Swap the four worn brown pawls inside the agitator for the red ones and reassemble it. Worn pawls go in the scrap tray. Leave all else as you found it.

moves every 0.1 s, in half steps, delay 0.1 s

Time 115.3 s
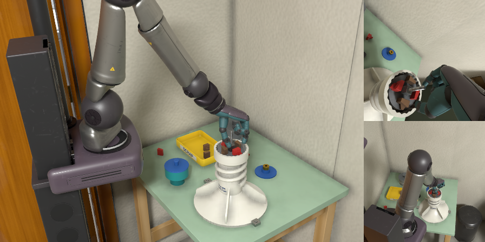C529 R533672520510597478595497532022t515521624i516573625m507544571r490541562l478540556e462547495

R479498502525600493500m500500502r500500502
R474494501521602495500
R472492502520604497500r500499501l501500501
R469488502518604498500r500499501
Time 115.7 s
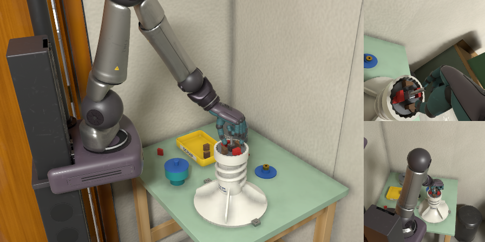C529 R530671521505599488597492479022t515521624i515572626m507544574r490541564l478540558e464548498

R469488502517602500500
R472492502516598502500r500500501l500499501
R476498502515588503500r500500501
R484514501510564503500
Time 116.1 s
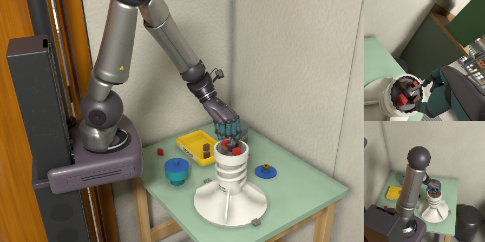C529 R525670522501600496572496430022t515521624i515572626m507544574r490540566l478539559e467549501

R490530500506538502500
R496542499
R497544498
R500532497
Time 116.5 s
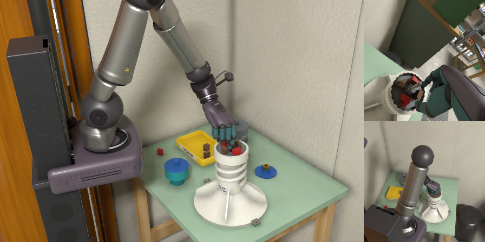C529 R524674522500600500555500416022t515521624i515572626m507544574r490540566l478539560e474551502

hold
R498506499
hold
hold
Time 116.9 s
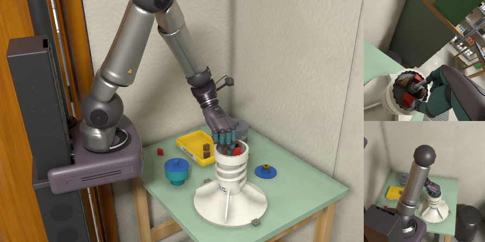C529 R524678522500600500554500416022t515521624i515572626m507544574r490540566l478539560e478553503

hold
R500500497t500505500i500494500
R498502496e506504492
R498504496t500505500i500494500e507504493
R498504496t500504500i500494500
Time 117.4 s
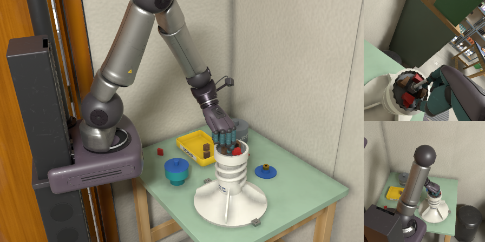C529 R524678522500600500554500416015t516526624i515567626m507544574r490540566l478539560e478554503

Rt499504500i500494500
Rt499504500i500494500
Rt500504499i501495498
R498500499t501511497i502488496m500500498r500500498l501500498
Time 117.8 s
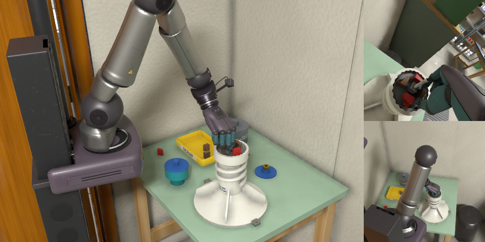C529 R524678522500600500554500416011t515528625i515564626m507544574r490540566l478539560e479554502

Rt502518494i503481493m500500497r500500497
Rt502520493i503481493l501501497
Rt502520494i503480493m500500497r500500497
Rt502520494m500500497r500500497l501501497
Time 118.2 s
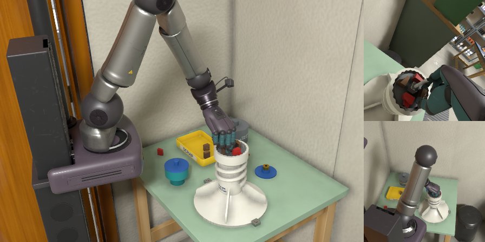C529 R524678522500600500554500416009t515529624i515563625m507544571r490540563l479539557e479554502

R498496499m500500497
R498482499m500500497r500500497l500500498
R498466499m500500497l500500498
R498450499
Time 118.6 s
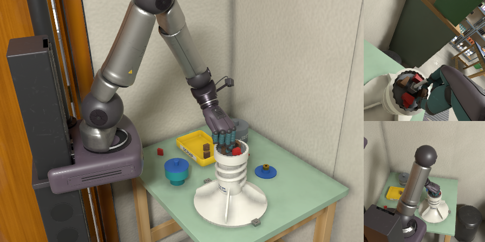C529 R524677522500600500554500416009t515529624i515562625m507544568r490540560l479540554e479554502

R497442500m500500497r500501497l500501498
R489442515
R480450535
R465474566m499501498r500501499l500501499
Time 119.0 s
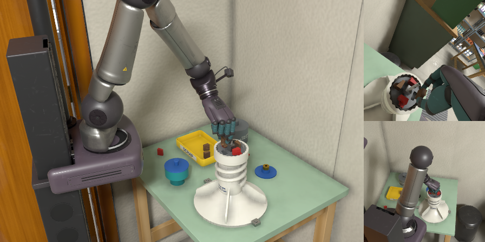C529 R523669523500600500554500416009t515529624i515562625m507544564r490541557l478541552e471550501

R453502597
R445532621501494498500
R443552634500484493500r500501499l500500499
R442568638501464486500
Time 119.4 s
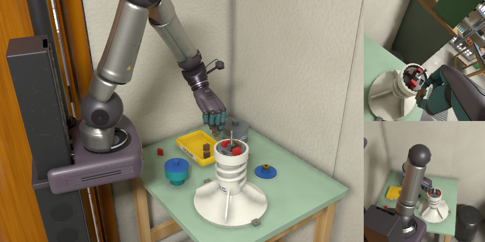C529 R517669538501600500555499417010t515529624i515562625m506545563r490542557l478542551e472551505

R444576640502444477500
R448582637505426472500
R454586637509416470500
R459588636514410473500
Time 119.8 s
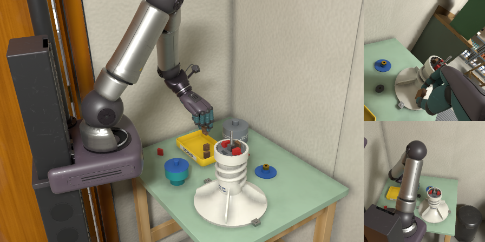C529 R509681560512599502577492436010t515529624i515562625m506545563r490542556l478542551e484559522

R462592635515406479500e541584611
R467594634511404488500
R473596633505404496500
R481598632496404505500
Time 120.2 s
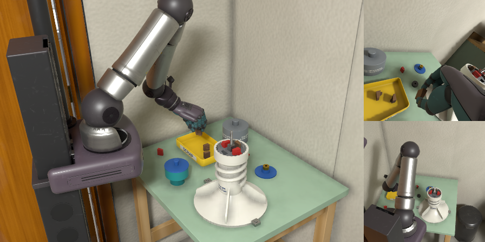C529 R504695582518597516597485480010t515529624i515562625m506545563r490542556l478542551e490572540

R488602629486404509500
R495604620475406511500
R499602608466412510500
R503596578467430508500
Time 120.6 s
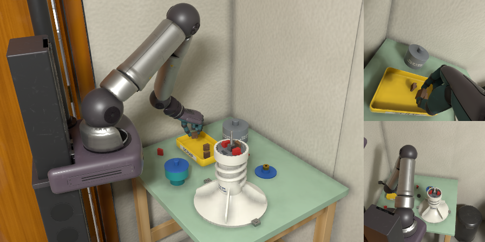C529 R501712602505599514595491530010t515529624i515562625m506545563r490542556l478542551e495584549

R504586550474450506500
R505572523483472503500
R504556508493486500500
R502534501
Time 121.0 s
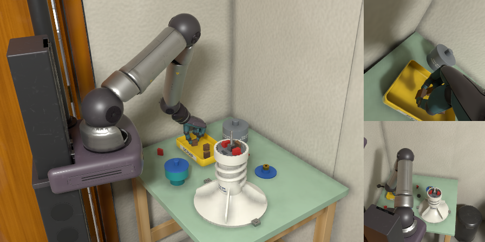C529 R501726610500600500583500555010t515529624i515562625m506545563r490542556l478542551e496594557

hold
hold
hold
hold
Rt501510497i502490497
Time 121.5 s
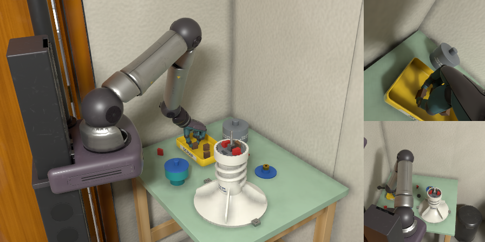C529 R501729610500600500582500557010t515529624i515562625m506545563r490542556l478542551e496597558

Rt500501500i500500501
R500498497t500498500i500502500
R500494497t500496500i499504500
R500476497t500490500i500511499m500500502r500499502l500499501
R501460498t500489500i500512499m500498506r500497503l501497503
R506452495t500493500i500508500m500499504r500498506l501498505
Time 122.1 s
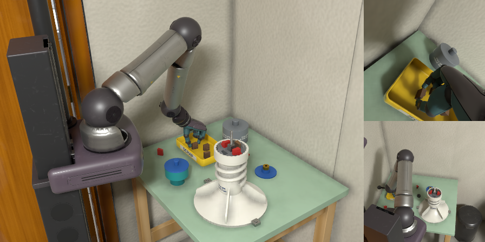C529 R501726610500600500582500557024t515520624i515573625m506545565r490541557l478540552e496595558

R516454492501498498500t500498500m500499508e500462473
R540462482502492497500m500500506r500500503
R568470470505486494500m500500506r500500502l500501503
R602474458507482490500r500500502
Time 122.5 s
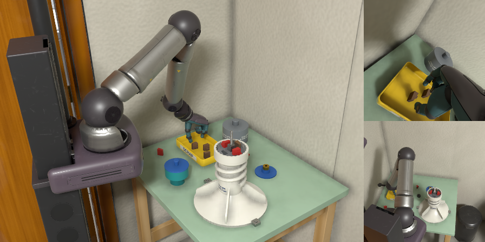C529 R505721609501600500581499558027t515518624i515576626m506544572r490540562l478539556e496591554

R626476448509480491500r500500502
R644480444506482495500r500500502l500500501
R651486441501486498500r500500502
R650498443496490505500l500499501
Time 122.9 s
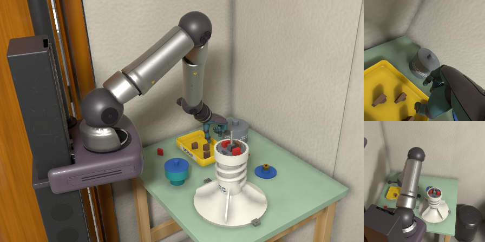C529 R527717601505600504574493567027t515518624i515576626m506544574r490540565l478540558e505589538

R641506448493494507500
R616518458491498509500
R587528469l501500501
R551536480
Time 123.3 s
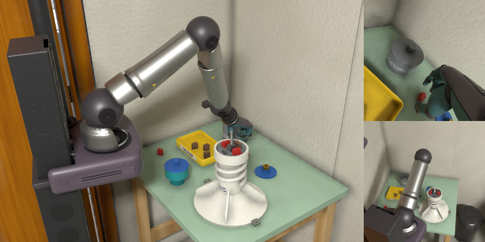C529 R546719595501600501573499569027t515518624i515576626m506544574r490540566l478539559e508590534

R525538489
R509530494
R501516498500500500500
hold
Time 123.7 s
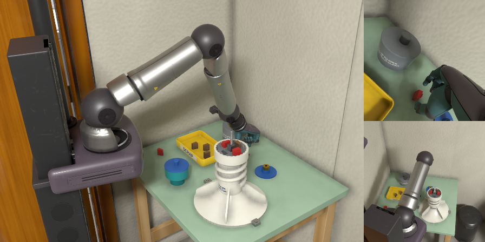C529 R550724593500600500573500568027t515518624i515576626m506544574r490540566l479539560e512596533

hold
hold
R500508497500494500500t500505500i500494500
R501516498500488500500
R502524497500488500500t500505500i500494500
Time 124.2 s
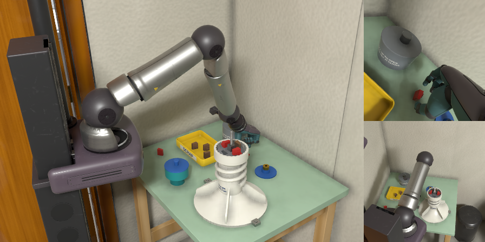C529 R550725593500600500572500569023t515520624i515573626m506544574r490540566l479539560e513598532

R501524498500490500500t500504500i500494500
R500518497t500504500i500494500
R500510497t500504500i500493500
R500504497t500504500i500493500
